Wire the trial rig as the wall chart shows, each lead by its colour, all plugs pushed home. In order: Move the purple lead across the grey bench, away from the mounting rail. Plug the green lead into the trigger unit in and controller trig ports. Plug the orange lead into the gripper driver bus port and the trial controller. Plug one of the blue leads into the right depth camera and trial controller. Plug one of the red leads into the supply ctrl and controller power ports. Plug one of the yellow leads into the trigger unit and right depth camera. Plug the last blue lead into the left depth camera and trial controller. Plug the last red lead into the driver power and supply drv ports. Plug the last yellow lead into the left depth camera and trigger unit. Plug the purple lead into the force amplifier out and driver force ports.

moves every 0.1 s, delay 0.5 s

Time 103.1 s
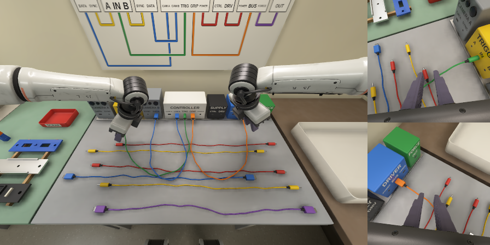C548 R572601339547586517533500406025e604523292 L435609333451587506512500599025e406527296 E500548

R513506496500506500500 L499501499499498500500
hold
R502501500500501500500 L500500500
hold
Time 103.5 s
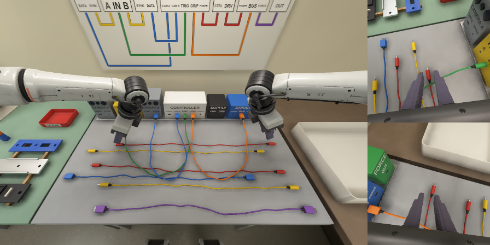C548 R587607334550586504508499400025e610526288 L435610332450587503504500600025e406528296 E500548

hold
R501507500 L497506500501499500497
R503514500 L494513500
R504518500501500500500 L494517500500499500507
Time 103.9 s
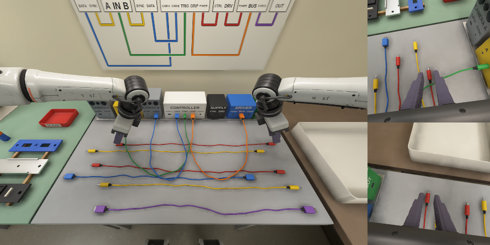C548 R592610333550586500500499400025e612527287 L434610331450587501502500600025e406528296 E500548

R503518501 L496518500
R502516500 L498516500500500500515
R501512500 L499511500
R500507500 L500506500500500500488
